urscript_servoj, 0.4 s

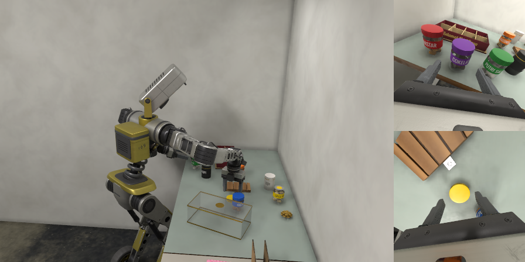R joints 67 113 -87 128 85 -71 1, 227 -448 52, 0 -1 -100, 27 -96 1, 72. L joints 67 46 -124 137 -36 -66 -78, 352 48 50, 77 -54 -34, -57 -82 0, 84. Torso joints 318. Base. Camera -955 -1383 938, 66 67 -35, 72 -70 2
servoj([1.1781, 1.9642, -1.5243, 2.2384, 1.4809, -1.2316, 0.0199]) # right
rq_move(88) # right
servoj([1.1657, 0.7955, -2.1593, 2.3869, -0.6298, -1.1466, -1.3698]) # left
rq_move(61) # left
set_torso([0.318])
set_base([0.000, 0.000, 0.0000])

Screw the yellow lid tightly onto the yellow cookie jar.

servoj([1.1222, 1.9076, -1.6155, 2.1996, 1.3954, -1.1086, 0.0575]) # right
set_base([0.000, 0.000, -0.0003])
